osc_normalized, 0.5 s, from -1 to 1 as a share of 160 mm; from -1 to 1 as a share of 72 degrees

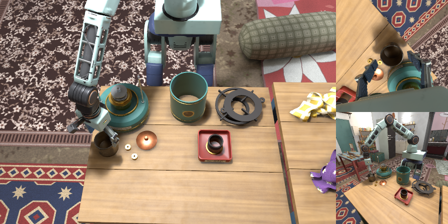R 534 -281 106, -1 0 -100, -48 -88 0, 102. Base. Camera 1042 11 1134, -51 -4 -86, -4 100 -3

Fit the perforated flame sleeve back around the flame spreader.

[0.005, 0.004, -0.056, 0.000, 0.000, 0.000, -0.47, 0.000, 0.000, 0.000]
